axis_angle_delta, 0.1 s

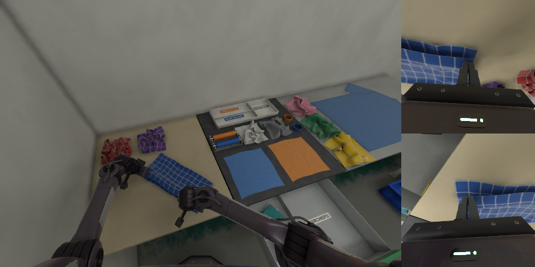R 401 28 842, 25 -8 -96, 40 92 3, 2. L 561 292 842, 33 -10 -94, 40 92 4, 2. Base. Head 0 49. Camera 134 1 1640, 66 0 -75, 0 -100 0

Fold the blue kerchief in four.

right position: -0.3 0.0 -0.2; rotation: -0.92 0.38 -0.08 0.3; gripper: 0.3
left position: -0.1 0.2 -0.1; rotation: 0.63 -0.60 0.49 0.3; gripper: 0.3
base: 0.0 0.0 0.0
